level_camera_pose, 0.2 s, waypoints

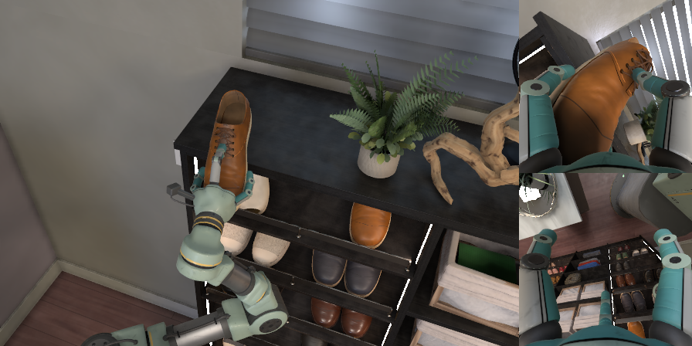R 106 893 213, 0 100 0, -41 0 91, 142, tips 0 -82 147, 71 41 147, -71 41 147. L -57 781 811, 14 -6 99, -6 -100 -6, 95, tips 0 50 147, 50 -28 147, -51 -29 147. Camera 2396, 2 70 71, 100 -3 0
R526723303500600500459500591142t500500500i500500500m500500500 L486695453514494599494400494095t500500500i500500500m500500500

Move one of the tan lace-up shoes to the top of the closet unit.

L486691469521503598496400504080t500485498i468516494m530519495
